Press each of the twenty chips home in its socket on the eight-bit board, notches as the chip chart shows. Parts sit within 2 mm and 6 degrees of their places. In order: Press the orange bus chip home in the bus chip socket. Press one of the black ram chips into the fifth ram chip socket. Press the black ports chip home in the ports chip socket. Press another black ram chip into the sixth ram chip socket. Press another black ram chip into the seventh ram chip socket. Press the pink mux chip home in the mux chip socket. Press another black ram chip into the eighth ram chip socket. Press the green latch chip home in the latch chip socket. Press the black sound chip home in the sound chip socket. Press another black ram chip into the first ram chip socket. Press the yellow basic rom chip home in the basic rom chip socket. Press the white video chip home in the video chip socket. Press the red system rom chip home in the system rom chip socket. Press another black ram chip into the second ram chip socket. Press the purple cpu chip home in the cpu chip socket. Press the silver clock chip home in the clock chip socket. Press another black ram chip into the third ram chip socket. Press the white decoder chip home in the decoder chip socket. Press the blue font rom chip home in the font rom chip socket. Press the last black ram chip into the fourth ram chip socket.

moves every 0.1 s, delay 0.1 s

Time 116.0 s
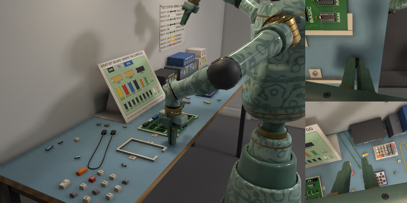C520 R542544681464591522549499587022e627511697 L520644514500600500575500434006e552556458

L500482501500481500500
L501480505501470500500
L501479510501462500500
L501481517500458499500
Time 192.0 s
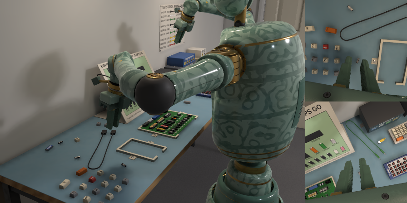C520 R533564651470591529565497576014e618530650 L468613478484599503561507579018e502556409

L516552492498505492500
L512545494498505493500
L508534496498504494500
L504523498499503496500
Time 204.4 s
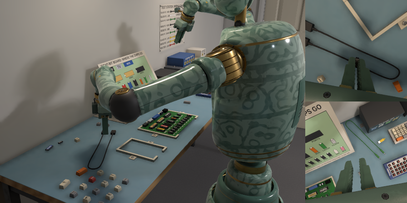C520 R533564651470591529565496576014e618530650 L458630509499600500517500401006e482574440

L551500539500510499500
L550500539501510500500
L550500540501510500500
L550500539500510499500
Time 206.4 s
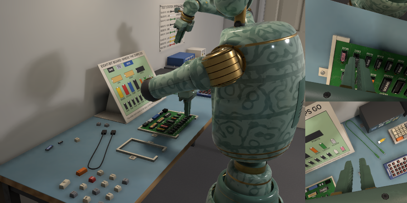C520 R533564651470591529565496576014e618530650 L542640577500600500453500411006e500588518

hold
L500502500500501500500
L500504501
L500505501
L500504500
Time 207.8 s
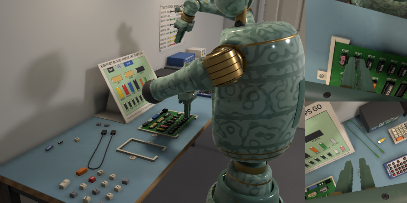C520 R533564650470591529565496576014e618530650 L542643578500600500453500412006e501590518

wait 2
L500507499
L500502499500500500510
L500501499500500500508
hold
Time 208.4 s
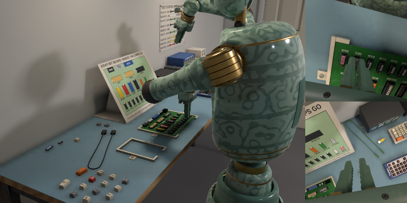C520 R533565651470591529565497576014e618530650 L542643578500600500453500412012e501590518

hold
L501498500
L500493500
L499485500
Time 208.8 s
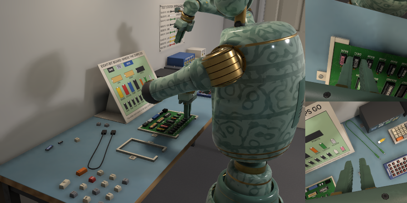C520 R533564651470591529565497576014e618530650 L542643577500600500453500412014e501590518

L493477496500499501500
L485473492500498502531
L470476484500498502500e477484483
L457483478500498502500
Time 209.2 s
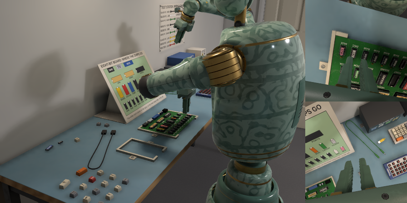C520 R533564651470591529565497576014e618530650 L539635576499600500454500411014e497583517

L448491474501497503500
L444495472501497503500
L443498471500497503500
L442500470500497503500e482501454
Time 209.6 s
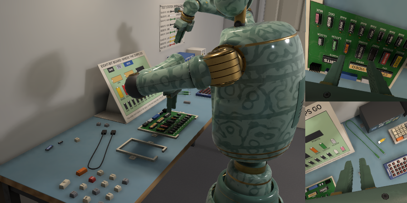C520 R533564651470591529564497576014e618530650 L519630566495600502457500410045e486580502

L443500471500497504500e486503455
L443500470500497504500
L443500470501497503500
L443500471501497503500
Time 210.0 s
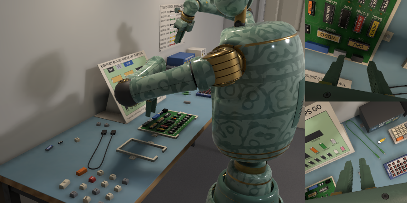C520 R533564651470591529565497576014e618530650 L495630553491600502461498408045e479580483

L444500471501497504500
L443499471501497504500
L443499471501497503500
L444500471501496503500
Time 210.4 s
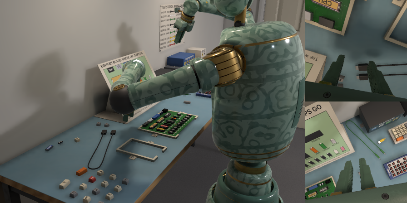C520 R533564651470591529565497576014e618530650 L471629541487599503465498406045e478580466

L443500471501496504500
L444499471501497504500
L444499471501497503500
L444499471501497503500
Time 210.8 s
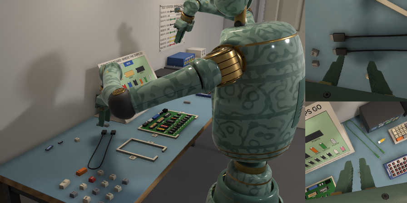C520 R533564651470591529565497576014e618530650 L448629528483598504470498405045e479580457

L444500471501497503500
L444500472501497504500
L444503473502497504500
L446508474502497503500
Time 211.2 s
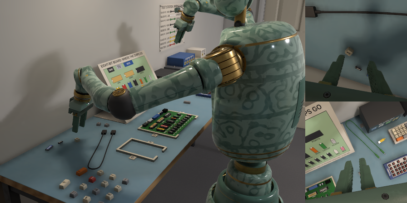C520 R533564651470591529565497576014e618530650 L424630515479598504474499404045e479579455

L454515478501497503500
L464520483501498503500
L478522490501498503500
L490519496501498503500
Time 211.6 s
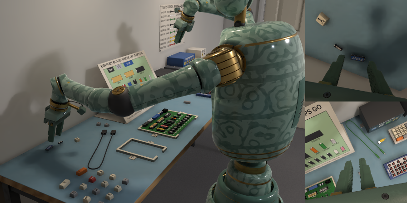C520 R533564651470591529565496576014e618530650 L405635505476597505477500403045e478579461

L497512500
L499504501
hold
hold
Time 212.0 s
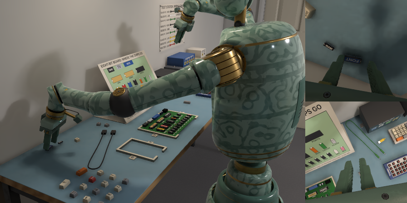C520 R533564651470591529565496576014e618530650 L402641504473596506479500402045e478581463

hold
hold
L497502503
L494505506
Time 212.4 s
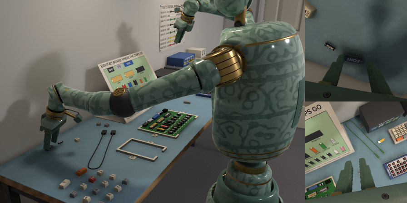C520 R533564651470591529565496576014e618530650 L402641504473596506479500402045e478581463

L495506505
L499506502
L501505499
L501504499
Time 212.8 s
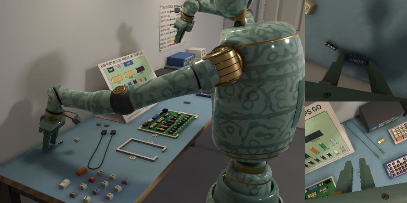C520 R533564651470591529565496576014e618530650 L400643506473596506479500402045e478581468

hold
hold
L500499500500499500460
L500499500500499500460
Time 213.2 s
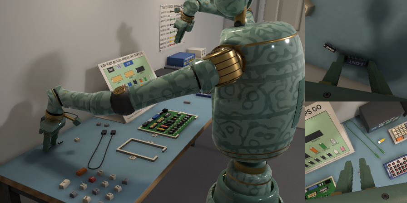C520 R533564651470591529565496576014e618530650 L400644505473596506479500402043e478581468

L500499500500500500466
hold
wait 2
L501493500
L502485500500501500500
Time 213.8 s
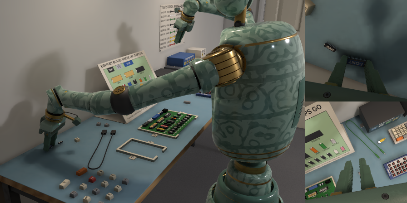C520 R533564651470591529565496576014e618530650 L400644505473596505480500402034e478581469

L508475502499506499500
L517470506498512498500
L532472513497518497500
L547479520497523497500
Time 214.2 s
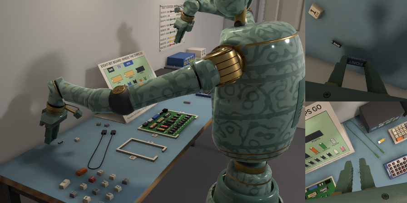C520 R533564651470591529565496576014e618530650 L403635507474596506471499404034e478579463

L558488524497526496500
L563494526497527496500
L564498527498527496500
L565500528498527496500
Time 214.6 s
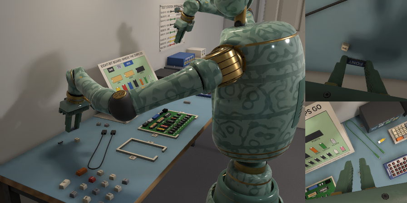C520 R533564651470591529565497576014e618530650 L425629517481598510441497420034e480581454

L566501527499527496500
L565500527499526497500
L565500527500526497500
L566501528500527497500
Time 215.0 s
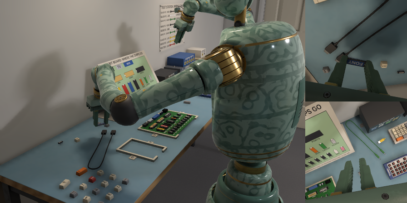C520 R533564651470591529565496576014e618530650 L451629528489598514415498447034e481583453

L565501527501527498500
L565500527502527498500
L565500528503527498500
L565500528503527499500
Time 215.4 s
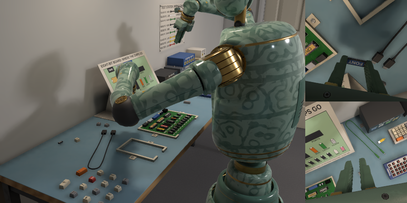C520 R533564651470591529565496576014e618530650 L478629540498598518401501483034e481586459

L565502527503526499500
L563505526504525499500
L555511523504524499500
L544517519504522500500
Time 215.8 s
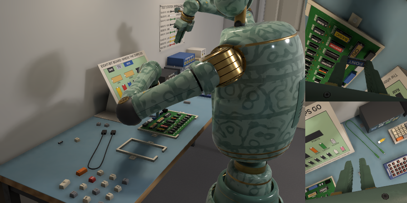C520 R533564651470591529565496576014e618530650 L504630552506598521402502521034e483591471

L527520512504517500500
L514519506504512500500
L505511501502507500500
hold
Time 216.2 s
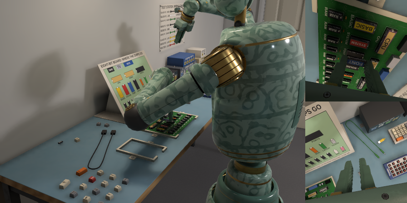C520 R533564651470591529565496576014e618530650 L517638558512596524411500545034e488600477

L500500500
hold
hold
L501502500
L502505500
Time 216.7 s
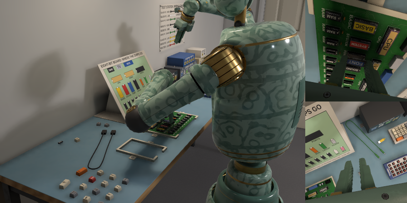C520 R533564651470591529565496576014e618530650 L517639558513596524412500547034e489600477

L502505500
L501504500
L500503500
L500503500
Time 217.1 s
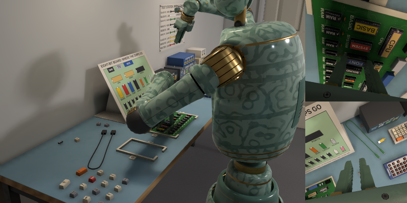C520 R533564651470591529565497576014e618530650 L518641558513596524412500547034e490602477

hold
hold
hold
L500504499
L500507499
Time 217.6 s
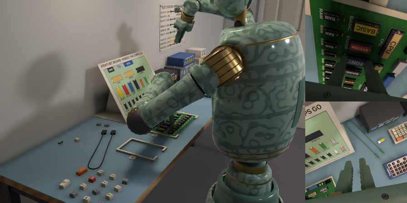C520 R533564651470591529565497576014e618530650 L518642558513596524412500547034e490602477

L500511499
L500513499
L500514499
hold
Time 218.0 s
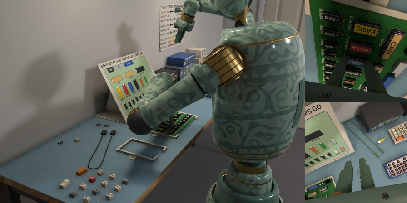C520 R533564650470591529565497576014e618530650 L518642558514596524412501547034e490602476

hold
L500515499
L500516499
L500517499
L500518499
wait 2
L500509499
L500502499500500501510
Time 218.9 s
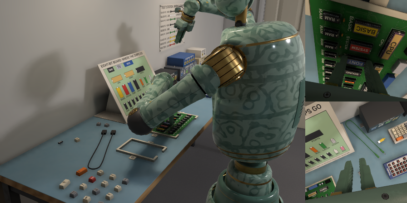C520 R533564650470591529565497576014e618530650 L518642558514596524412500547034e490602476

L501501499500500501507
hold
L501499500
L500498500
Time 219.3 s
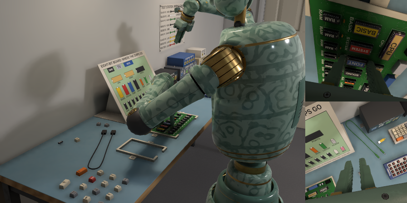C520 R533564651470591529565497576014e618530650 L518643558513596524412500547041e490602476

R500500500 L500496500
L500494500
L501493501
L502493503500500500460
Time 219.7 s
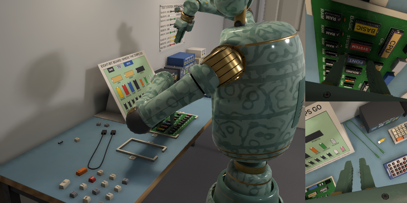C520 R533564651470591529565497576014e618530650 L518641558513596524412500547041e490601477

L503495504e502501506
L503498505
L502500504
L500501502
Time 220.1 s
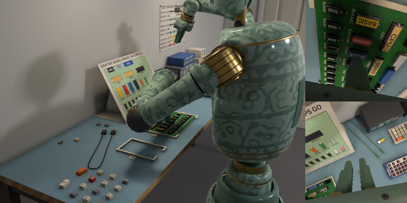C520 R533564651470591529565496576014e618530650 L519639560513596524412500547000e490601479

L500502500
hold
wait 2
L500501500
L500503500
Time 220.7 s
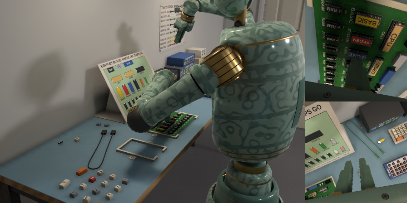C520 R533564651470591529565496576014e618530650 L519640560513596524412500547000e490602479

L501503500
L501503500
L500505500
L500507499
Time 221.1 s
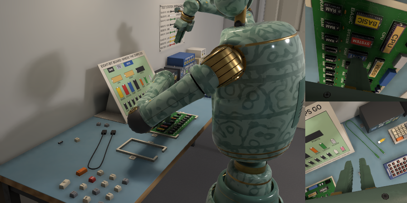C520 R533564651470591529565497576014e618530650 L519641560513596524412500547000e491602479

L500510499
L500513499
L500514499
hold
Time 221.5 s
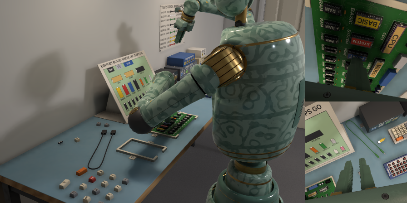C520 R533564650470591529565497576014e618530650 L519641560513596525412499547000e491602479

hold
L500506499
L500499499
L500498499
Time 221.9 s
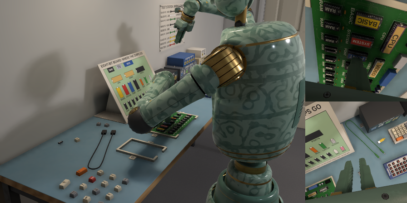C520 R533565651470591529565497576014e618530650 L519641560513596524412500547000e491602479

L500497500
L501492500
L499485499500499500500
L492479496499496500500
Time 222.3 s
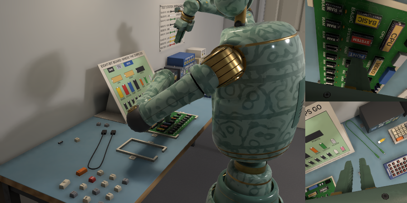C520 R533564651470591529565497576014e618530650 L519639560513596524412500547000e490601479

L482476492499491500530
L467479487498486500500
L454486482498482500500
L445494478498481501500
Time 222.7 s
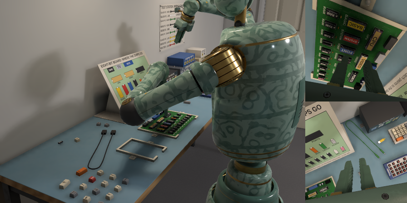C520 R533564651470591529565497576014e618530650 L509630556509597524406501533030e485594476

L442498477498480501500e495492470
L442499477498480501500
L443500477498480501500
L442500477499480501500
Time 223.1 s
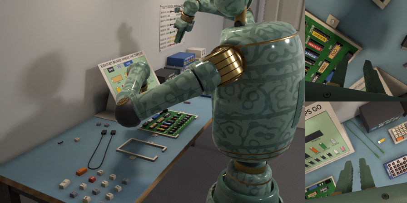C520 R533564651470591529565497576014e618530650 L485629546501597523400500505030e482589464

L441500476500480501500
L440500476500480501500
L442500477500481502500
L442499477501481502500
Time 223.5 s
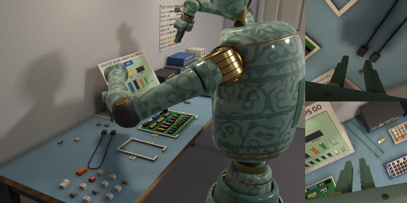C520 R533564651470591529565497576014e618530650 L460629536494598521403500476030e482586455

L441499477501480502500
L441500477502480502500
L442501478502480502500
L442504477502480502500
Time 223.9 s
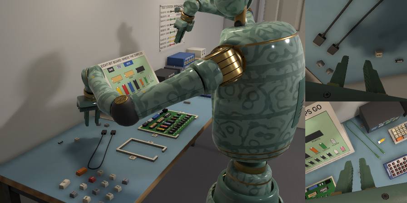C520 R533564651470591529565497576014e618530650 L436629526486597521414499450030e481584453

L444508479503481502500
L452516482503482502500
L463521486503484502500
L477522492502487502500
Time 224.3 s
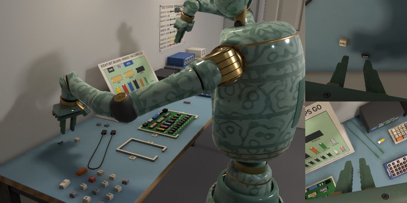C520 R533564651470591529565496576014e618530650 L414634517480596519430500428030e480583458

L489519497502490502500
L497511500
L500504500
hold
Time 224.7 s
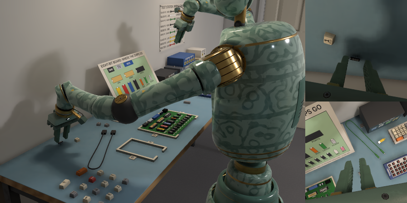C520 R533564651470591529565496576014e618530650 L409640515476595519439500421030e480585461

hold
hold
L498505503
L496510505
L497509504
